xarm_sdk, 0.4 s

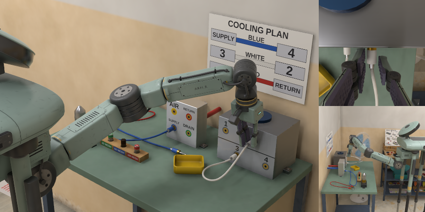R 784 -384 130, 21 -2 -98, -9 -100 0, 21. Base. Camera -545 -1005 917, 73 54 -42, 59 -81 0
arm.set_servo_cartesian([784.0, -383.6, 129.9, 179.9, -12.4, -5.2])
arm.set_gripper_position(150)
base.move(0.0, 0.0, 0.0)

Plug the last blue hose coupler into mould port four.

arm.set_servo_cartesian([783.3, -382.8, 131.8, 179.9, -12.4, -5.4])
arm.set_gripper_position(210)
